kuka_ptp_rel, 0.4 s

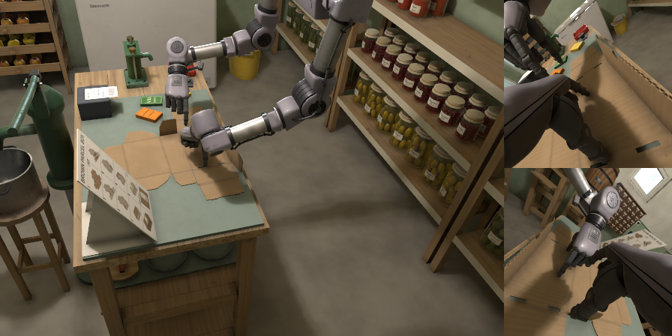R joints 2 6 80 -126 77 88, 409 -85 904, 7 18 -98, 16 97 18, 55, tips 15 -1 125, 25 95 126, 5 43 74, -11 40 66, -27 37 59. L joints 1 -5 71 -145 70 86, 378 24 825, 1 -2 -100, -14 99 -2, 72, tips 15 14 122, 26 -102 125, 5 -43 75, -11 -40 66, -27 -38 60. Torso joints 620. Base. Camera 589 1114 1726, -26 -71 -66, -95 30 6

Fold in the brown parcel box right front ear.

R: PTP_REL {A1 -6.86, A2 5.52, A3 9.31, A4 0.83, A5 1.46, A6 -0.15}
R: GRIP(71.6)
R: SET_thumb({thumb_x -0.1, thumb_y -9.8, thumb_z -1.8})
R: SET_index({index_x -0.1, index_y 7.7, index_z -1.1})
L: GRIP(57.2)
L: SET_thumb({thumb_x -0.1, thumb_y 1.7, thumb_z -0.6})
